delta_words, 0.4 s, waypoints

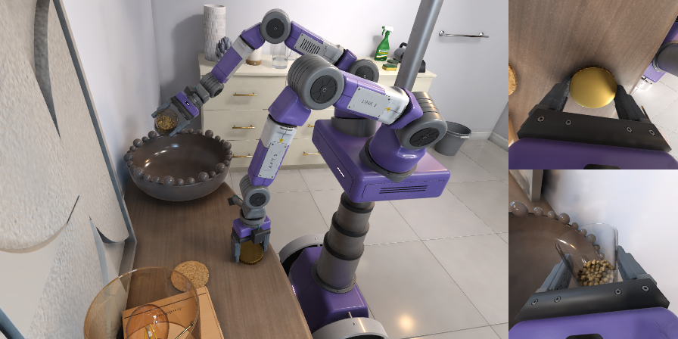R -282 509 1007, -69 50 -52, -70 -64 33, 78. L 34 712 634, 0 100 1, 88 -1 47, 80. Camera 725, 4 56 83, 100 -7 0

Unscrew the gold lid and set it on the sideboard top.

R up 1 tipaway 0 close 10 L right 0 tipaway 0 open 14
